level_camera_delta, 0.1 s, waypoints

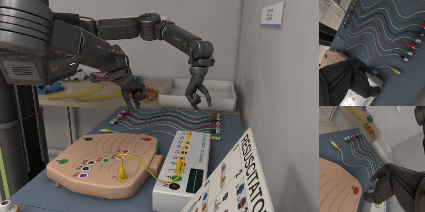R -81 274 837, 23 97 -9, 32 1 95, 19, tips 13 17 104, 12 62 106, 5 37 62, -8 34 56, -18 33 50. L 162 290 910, 48 80 -37, 74 -59 -33, 19, tips 13 -17 105, 13 -62 105, 6 -36 62, -9 -34 55, -18 -33 50. Base. Camera 431, 0 30 95, 100 0 0

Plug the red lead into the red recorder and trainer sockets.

R500500498499500499499t500499500i500500500m500499500r500500499l500500499 L500500500500500500501t500500500i500499500m500500500r500500500l500500500 B499532496
